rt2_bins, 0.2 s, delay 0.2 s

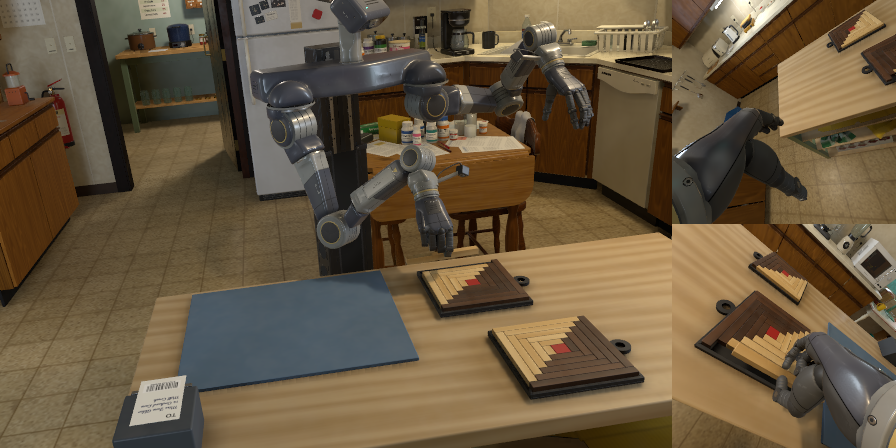R 503 -18 55, 2 6 -100, 95 -30 0, 4, tips 18 33 106, 19 59 108, 7 44 66, -10 41 59, -22 41 54. L 393 433 284, 0 0 -100, -100 0 0, 96, tips 15 12 123, 21 -106 124, 4 -106 125, -13 -107 122, -28 -104 102. Base. Camera 1614 -761 696, -85 36 -38, 42 90 -8

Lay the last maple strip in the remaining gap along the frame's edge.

0 126 133 127 128 128 128 255 128 128 128 128 128 128 128 128 128 128 128 128 128 128 128 128 128 128 128 128 128 0 128 128 128 128 128 128 128 128 128 128 128 128 128 128 128 128 128 128
